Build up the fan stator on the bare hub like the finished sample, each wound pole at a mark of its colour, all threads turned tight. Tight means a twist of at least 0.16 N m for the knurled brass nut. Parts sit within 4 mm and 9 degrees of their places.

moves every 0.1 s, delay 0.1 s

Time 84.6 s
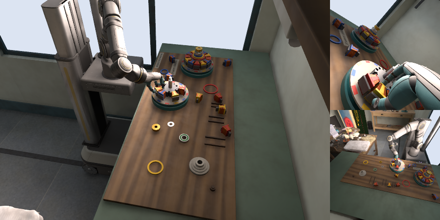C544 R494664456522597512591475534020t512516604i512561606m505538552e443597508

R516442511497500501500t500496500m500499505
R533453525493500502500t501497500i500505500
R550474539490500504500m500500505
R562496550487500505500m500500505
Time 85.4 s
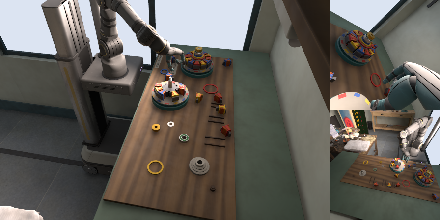C544 R518649475516599495592487538026t512513604i512566606m505537562e439592523

R568517556485500505500
R569517556485499505500
R569516556485499505500
R569517556486499505500
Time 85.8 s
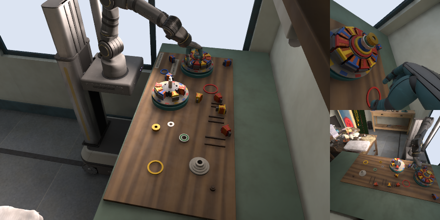C544 R539654492509597479592500539026t512513604i512566606m505537562e444593524

R569517556486500505500
R569518555486500505500
R569518555485500506500
R568518553485500506500
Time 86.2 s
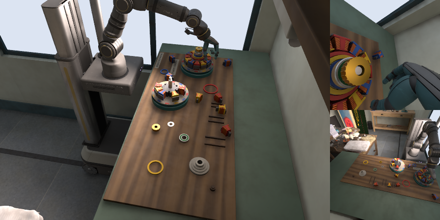C544 R560658510503594465591512539026t512513604i512566606m505537562e460598525

R564518550486500506500
R550519540489500504500
R534519528492500503500
R518514514
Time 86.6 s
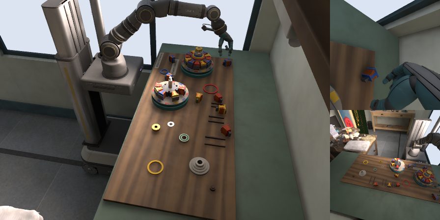C544 R581663526497587452590523537026t512513604i512566606m505537562e481615533

hold
hold
hold
hold
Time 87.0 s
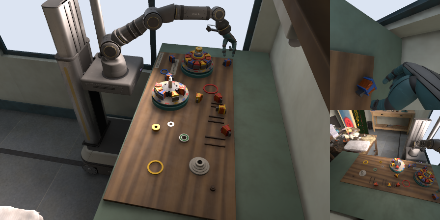C544 R585667530496585448590526536026t512513604i512566606m505537562e487622535

R500510498
R501519498t500503500i500496499
R501526498t500505500i500494499
R500526498i500494500
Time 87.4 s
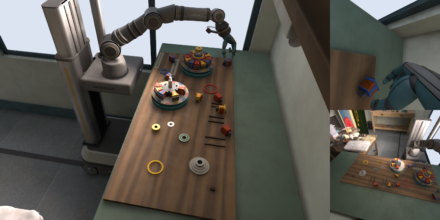C544 R585670530496585448590526536024t513514604i512564605m505537562e487622535

R500518499t500504500i500496500
Rt500504500i500496500
R500504499t500502500i500497500
Rt501508498i501492498m500500498
